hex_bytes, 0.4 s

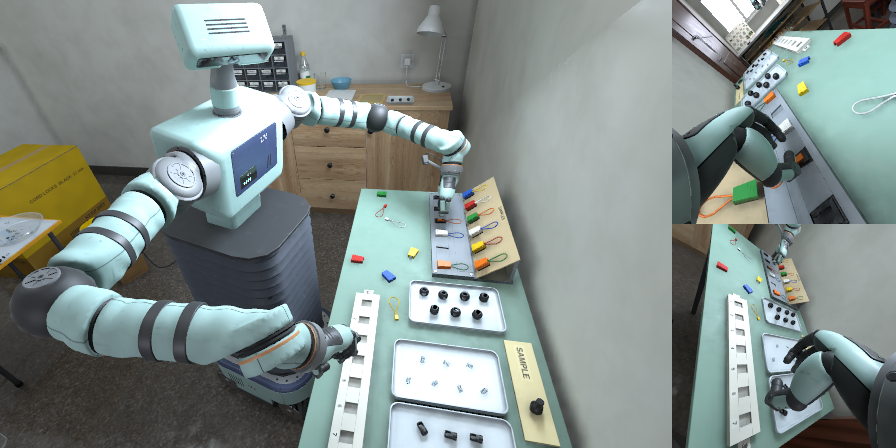R -32 527 300, 1 100 0, 82 -1 57, 15, tips 14 20 91, 14 59 91, 5 36 62. L 279 637 843, -9 100 0, 15 1 99, 8, tips 14 -25 90, 15 -54 92, 5 -37 62. Base. Camera 688, -4 62 79, 100 6 0

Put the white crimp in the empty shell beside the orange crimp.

800800800800800800D00800800800800800800800800800BCF83274B83C78EAC5E5D800800800800800800800800800800800800
